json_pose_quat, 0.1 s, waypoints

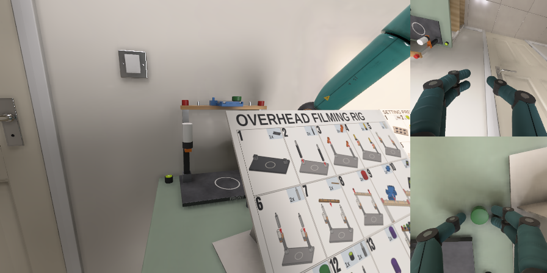R 254 -590 17, -1 0 -100, -84 54 1, 44, tips 0 -31 146, 12 30 147, -12 30 147. L 576 -2 533, 38 -18 -91, 42 91 0, 28, tips 0 23 145, 12 -22 147, -12 -22 147. Base. Head -46 11. Camera 170 -67 268, 69 -71 -18, -72 -70 0
{"right": {"position": [0.254, -0.590, 0.017], "rotation": [0.004, 0.478, -0.878, -0.003], "gripper": 0.044, "thumb": [0.000, -0.031, 0.146], "index": [0.012, 0.030, 0.147], "middle": [-0.012, 0.030, 0.147]}, "left": {"position": [0.576, -0.002, 0.533], "rotation": [0.211, 0.211, 0.953, -0.048], "gripper": 0.028, "thumb": [0.000, 0.023, 0.145], "index": [0.012, -0.022, 0.147], "middle": [-0.012, -0.022, 0.147]}, "base": [0.000, 0.000, 0.000], "head": [-0.800, 0.184]}

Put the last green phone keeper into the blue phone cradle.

{"right": {"rotation": [0.001, 0.478, -0.878, -0.004], "gripper": 0.032, "thumb": [0.000, -0.023, 0.146], "index": [0.012, 0.022, 0.147], "middle": [-0.012, 0.022, 0.147]}, "left": {"position": [0.575, -0.003, 0.533], "rotation": [0.212, 0.211, 0.953, -0.045]}, "base": [0.001, 0.001, -0.001], "head": [-0.798, 0.185]}
